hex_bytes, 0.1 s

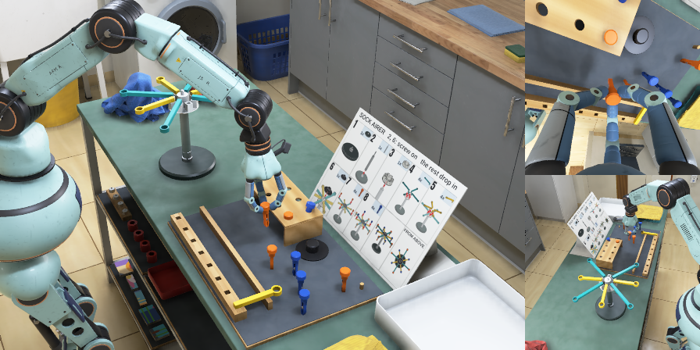R 8 999 1344, 11 99 -7, 28 -9 -96, 19, tips 0 -16 146, 14 9 146, -17 9 146. Base. Camera 1158, 0 56 83, 100 0 0

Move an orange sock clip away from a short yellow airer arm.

8656D57EB800800800F9B800800800800800800800800800800800800
